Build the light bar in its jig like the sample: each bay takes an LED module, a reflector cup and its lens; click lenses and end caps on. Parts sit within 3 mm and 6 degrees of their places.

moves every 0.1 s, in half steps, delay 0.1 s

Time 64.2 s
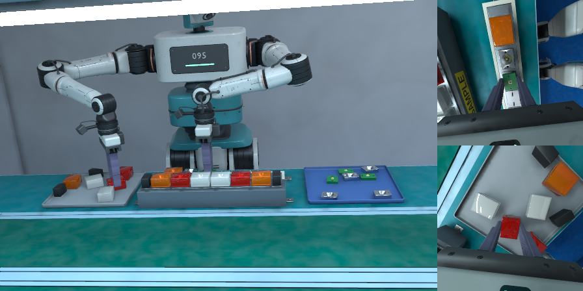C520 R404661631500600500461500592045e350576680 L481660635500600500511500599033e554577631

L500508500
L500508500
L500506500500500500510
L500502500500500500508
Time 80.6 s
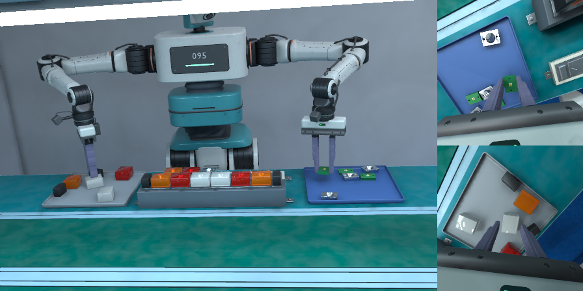C520 R384654638500600500464500593056e343574700 L570656616501600499408501538033e612574678

L403488522502544501500e477488454
L400490523502544501500
L400492523502544501500
L402494523499544502500
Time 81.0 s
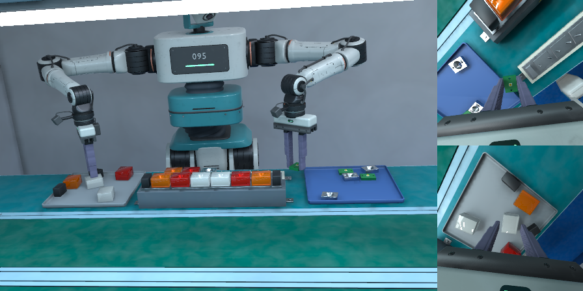C520 R384654638500600500464500593056e343575700 L546653621501600500429501570033e605572665

L402496523499544502500
L400496523500544500500e450494437
Re500496500 L400496523502544501500e438492434
L403498522502542501500e433496436
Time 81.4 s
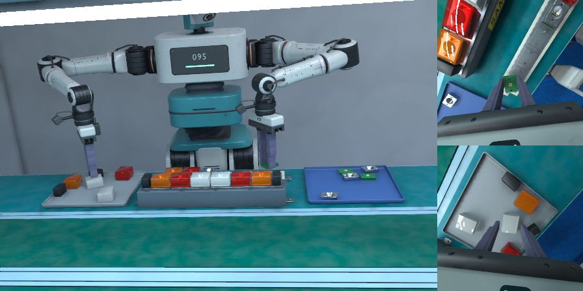C520 R384655639500600500464500593056e343575700 L524652627501600500457501590033e593571651

L403500522499542502500e427498441
L405504522499544502500
L412504521501544503500
L426506518501542503500
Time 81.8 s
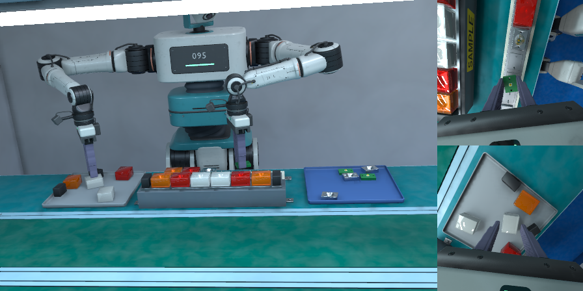C520 R384654638500600500464500593056e343574700 L503653632501600500489500599033e576572638

L445510513499536502500
L462512509500528500500
L480508503500516500500
hold
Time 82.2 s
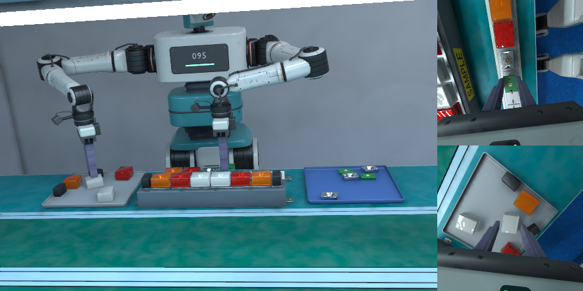C520 R384654638500600500464500593056e343574700 L494655634501600500511500599033e568573634

hold
hold
hold
L501504503
L501508503
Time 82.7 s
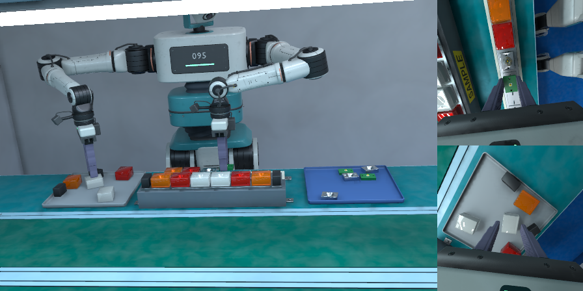C520 R384654638500600500464500593056e343574700 L494655634500600500511500599033e568574634

L500510500
L500510500
L500510500
L500510500
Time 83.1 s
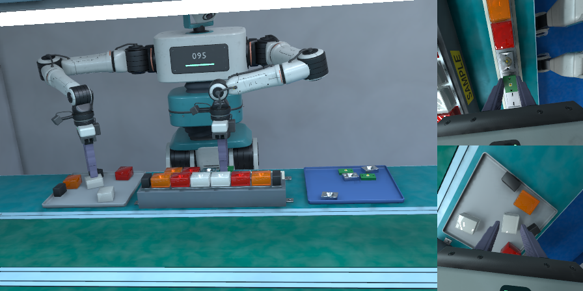C520 R384654638500600500464500593056e343574700 L494657634500600500511500599033e568575634

L500510500
L500508500
L500508500
L500510500
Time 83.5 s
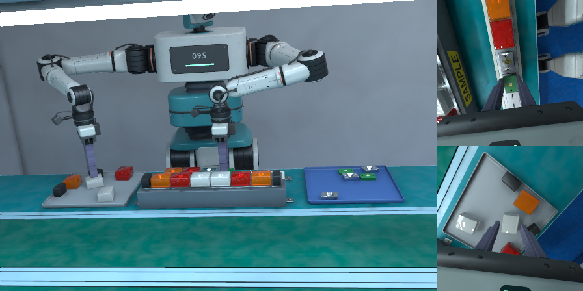C520 R384654638500600500464500593056e343574700 L494659634500600500511500599033e567576634

L500510500
L500510500
L500508500
L500504500500500500510
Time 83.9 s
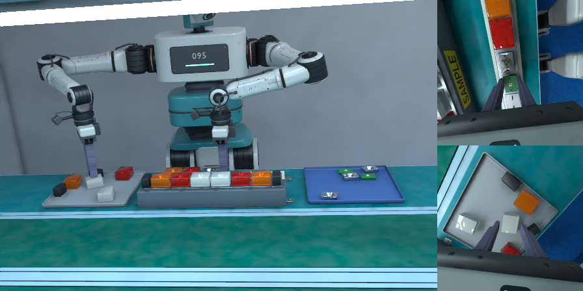C520 R384654638500600500464500593056e343574700 L494661634500600500511500599033e567577634

L500502500500500500508
hold
hold
hold
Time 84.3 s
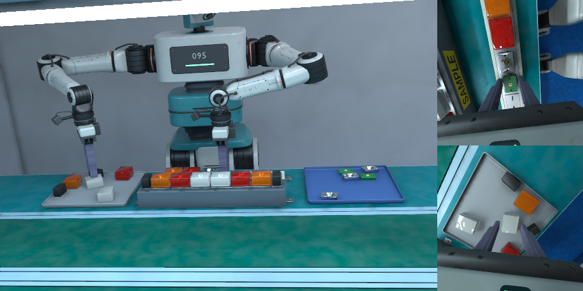C520 R384654638500600500464500593056e343574700 L494662634500600500511500599043e567577634

hold
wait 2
L500478500e504482500
L504460501500498500500e508470501
L525460512500488500500
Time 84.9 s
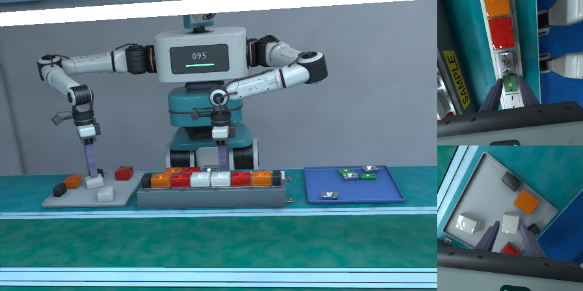C520 R384655638500600500464500593056e343575700 L494659634500600500510500599041e568574634

L553472523500474500500
L578484525500466500500
L597490517500464500515
L604496503503464499500
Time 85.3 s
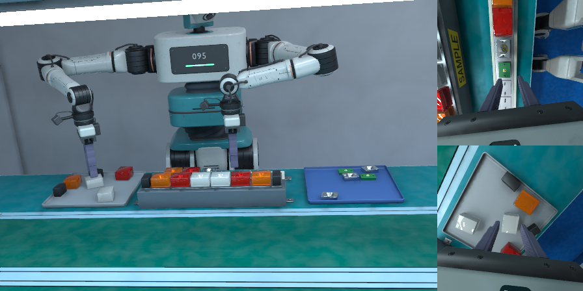C520 R384654638500600500464500593056e343574700 L508653638500600499490501599041e585572644

L604500488503462499500
L600502471501462498500e571494571
L594502458501464498500
L591502446501464498500
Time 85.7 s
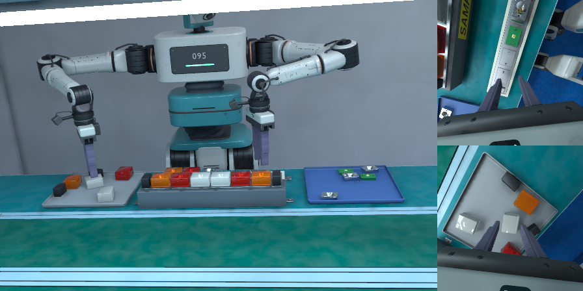C520 R384654638500600500464500593056e343573700 L530653634500600500462500592056e602571660

L585504437501462498500
L579504431498462499500
L573506426498462499500
L569506420499464497500
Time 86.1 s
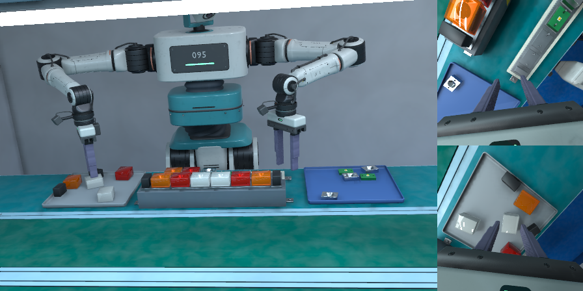C520 R384654638500600500464500593056e343573700 L549654620500600500437500577056e606572666

L564506416499464497500
L558508413498462499500
Re500502500 L555508412498462499500e477498467
L543510418498464499500
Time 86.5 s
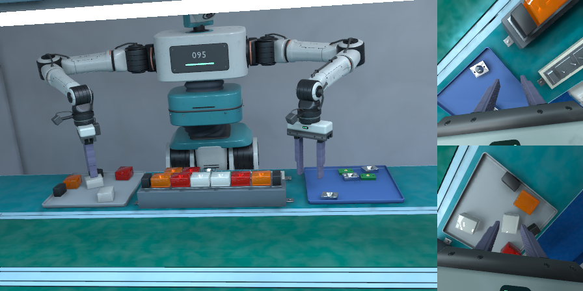C520 R384654638500600500464500593056e343574700 L563656601500600501417499556056e603573661

L535510428498464499500
L525510443498468499500
L516512461499476497500
L506508479499488497500
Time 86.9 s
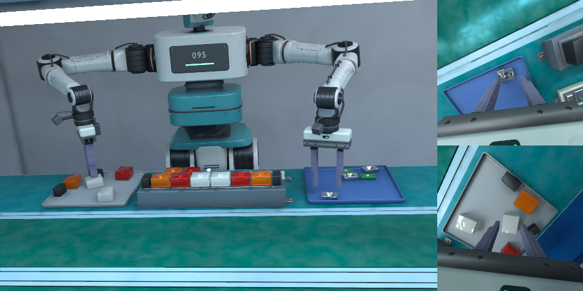C520 R384654638500600500464500593056e343574700 L570657588499600501406499535056e598574655

hold
hold
hold
R500508500 L500508500
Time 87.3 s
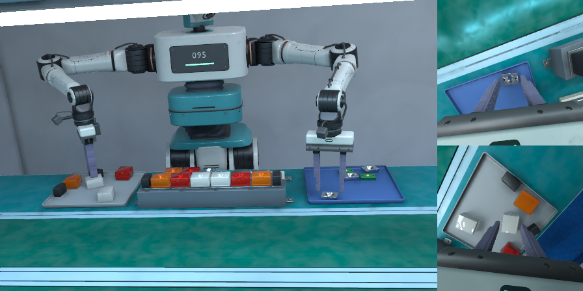C520 R384654638500600500464500593056e343574700 L570659585501600500405500530056e596575653

R499518502 L500518500500502500500
R499528502500502500500 L500524500
R500532500 L500524500
R500522500 L500516500
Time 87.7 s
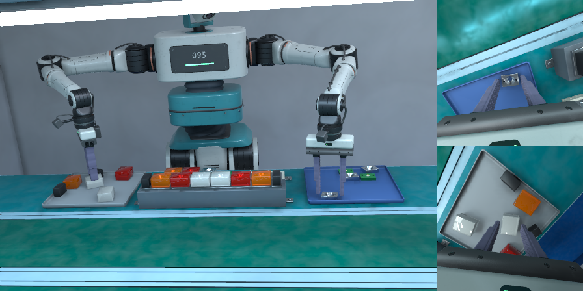C520 R384659639500600500465500593056e343575699 L571662585501600501405500531056e596577653

R500510500 L500508500
hold
hold
R500500500500500500460 L498500499500500500460
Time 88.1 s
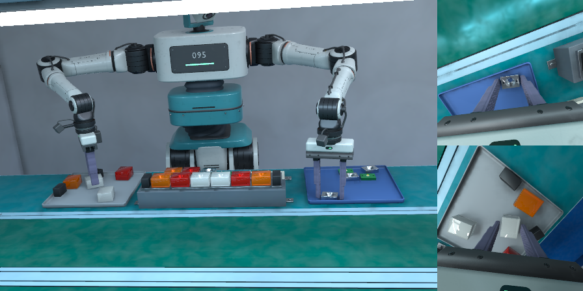C520 R384661639500600500465500594056e343575699 L570664585501600500405500531056e596577653

R500500500500500500460 L500500500500500500460
R500500500500500500460 L500500500500500500460
hold
R500500500500500500460
R500498500500500500490 L500500500500500500490
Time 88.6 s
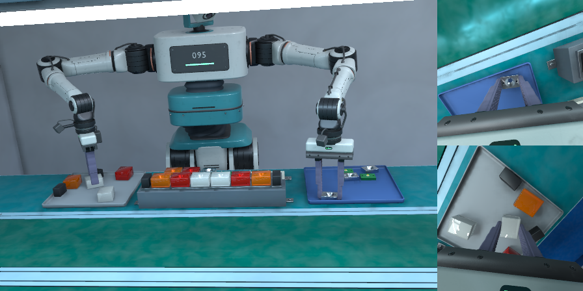C520 R384661639500600500465500594045e343575699 L570664585501600500405500531045e595577653

R500498500500500500490 L500500500500500500490
R500500500500500500490 L500500500500500500490
hold
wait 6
L500478500
